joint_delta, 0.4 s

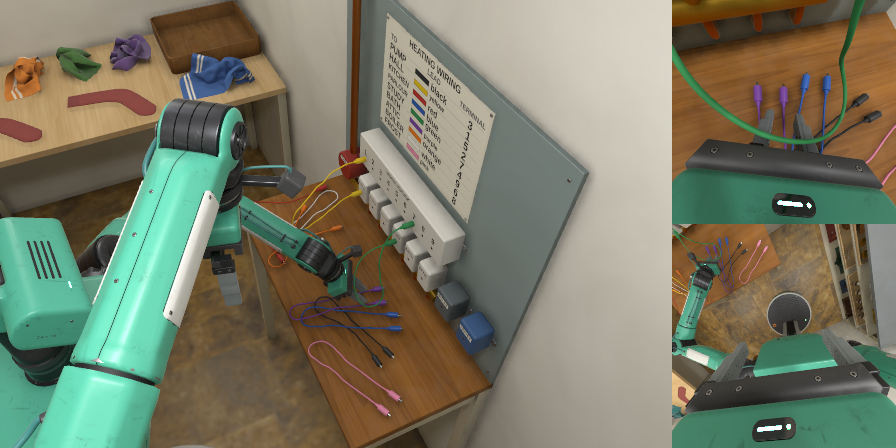R joints 160 13 -103 80 -24 107 -111, 348 6 1533, 0 0 -100, 0 -100 0, 110. L joints 42 66 -66 104 43 -43 39, 617 384 853, 60 -12 -79, -20 -98 0, 30. Torso joints 691. Base. Camera 417 -467 2110, 10 66 -74, 99 -16 -1

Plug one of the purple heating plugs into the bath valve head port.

L512489499476523506468500 B500500500
